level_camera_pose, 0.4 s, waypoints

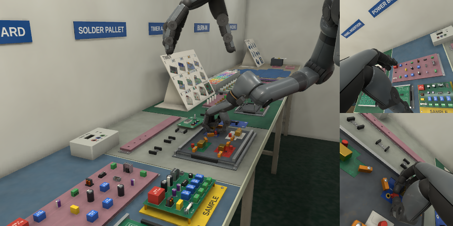R 167 384 983, 0 100 -1, -90 0 43, 0, tips 17 33 108, 25 55 109, 6 44 70, -13 41 62. L 59 38 566, 0 100 0, 100 0 -2, 96, tips 17 13 122, 29 -106 123, 6 -107 125, -18 -107 121. Base. Camera 401, 0 30 96, 100 1 0
R542596496500600499410500543000t500500500i500500500m500500500r500500500 L515510391500600500600500498096t500500500i500500500m500500500r500500500 B500500500

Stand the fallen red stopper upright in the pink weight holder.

R542591496500600499410500543000t500502500i500497498r500500499
